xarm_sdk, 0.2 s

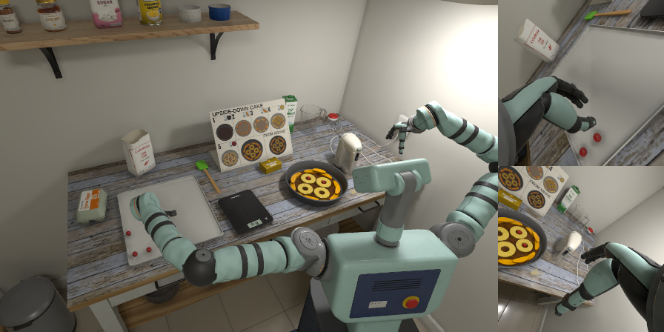R 470 -197 342, 0 0 -100, 100 0 0, 81, tips 13 -10 103, 18 89 104, 3 90 105. L 322 699 102, -12 -4 -99, -96 -23 12, 26, tips 13 -20 104, 20 -58 105, 6 -59 105. Base. Camera -413 461 964, 78 -9 -62, -9 -100 4
right.set_servo_cartesian([470.1, -197.3, 342.1, -179.8, 0.1, 90.0])
right.set_gripper_position(850)
right.move_thumb(12.6, -10.4, 103.3)
right.move_index(17.8, 89.0, 104.3)
right.move_middle(3.4, 89.6, 105.3)
left.set_servo_cartesian([322.4, 699.4, 101.9, 173.0, -0.7, -76.3])
left.set_gripper_position(277)
left.move_thumb(12.7, -19.5, 104.3)
left.move_index(19.9, -58.2, 105.3)
left.move_middle(5.8, -58.6, 105.5)
base.move(0.0, 0.0, 0.0)

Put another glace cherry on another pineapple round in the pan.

right.set_servo_cartesian([470.2, -197.5, 342.2, -179.7, 0.0, 90.0])
left.set_servo_cartesian([297.4, 732.9, 88.8, 172.9, 0.0, -74.3])
left.set_gripper_position(279)
left.move_thumb(12.8, -19.5, 104.2)
left.move_middle(5.8, -59.4, 105.5)
